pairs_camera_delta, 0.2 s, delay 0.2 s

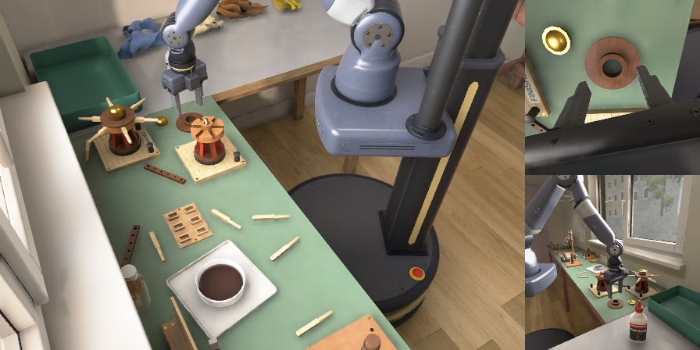R -201 -188 1258, 0 70 71, 73 -48 48, 60. Base. Camera 833, 1 -70 -72

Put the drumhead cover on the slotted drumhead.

position x=-1 y=+5 z=+6 rotation rx=+0.1 ry=+0.0 rz=+0.3 | base forward=+0 left=+0 turn_left=+0.0
